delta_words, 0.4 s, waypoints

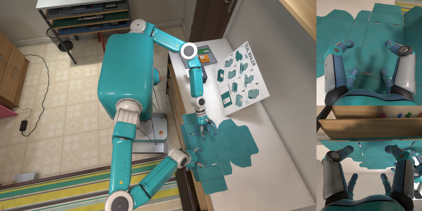R 192 908 140, 54 83 10, 46 -39 79, 92, tips 0 -53 123, 53 0 123, 0 53 123, -53 0 123. L 287 971 300, 29 61 -74, -50 -56 -66, 92, tips 0 53 123, 53 0 123, 0 -52 123, -53 0 123. Base. Camera 1014, -1 89 46, 100 1 0

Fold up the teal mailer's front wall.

R left 19 down 1 away 10 tipaway 0 open 1t500500500m500500500r500500500 L left 1 down 12 open 5t500500501i501500500m500495501r492500499 B500500500
